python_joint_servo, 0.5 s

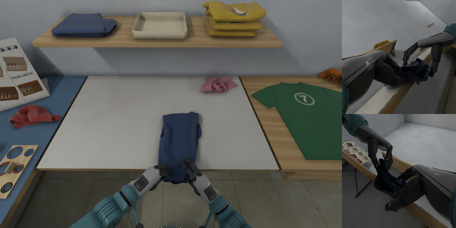R joints -11 19 -35 83 8 40 -1, 354 -59 1, 73 50 -47, 39 27 88, 82, tips 15 -2 125, 21 95 126, 4 95 125. L joints -7 27 -43 102 13 10 -1, 345 16 26, 52 -53 -67, -48 47 -74, 1, tips 17 -34 125, 23 -49 125, 8 -50 127. Torso joints 354. Base. Head 0 50. Camera 130 0 606, 65 0 -76, 0 -100 0
right.servo_j([-0.185, 0.335, -0.611, 1.448, 0.141, 0.696, -0.018])
right.gripper.move(0.082)
right.move_thumb(0.015, -0.002, 0.125)
right.move_index(0.021, 0.095, 0.126)
right.move_middle(0.004, 0.095, 0.125)
left.servo_j([-0.119, 0.472, -0.743, 1.784, 0.220, 0.177, -0.021])
left.gripper.move(0.001)
left.move_thumb(0.017, -0.034, 0.125)
left.move_index(0.023, -0.049, 0.125)
left.move_middle(0.008, -0.050, 0.127)
torso.move(0.354)
base.move(0.000, 0.000, 0.000)
head.move(-0.001, 0.867)

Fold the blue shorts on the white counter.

right.servo_j([-0.161, 0.304, -0.620, 1.433, 0.135, 0.673, -0.026])
right.gripper.move(0.081)
right.move_index(0.021, 0.095, 0.125)
left.gripper.move(0.000)
left.move_thumb(0.018, -0.065, 0.112)
left.move_index(0.018, -0.031, 0.117)
left.move_middle(0.005, -0.038, 0.120)
head.move(-0.001, 0.864)
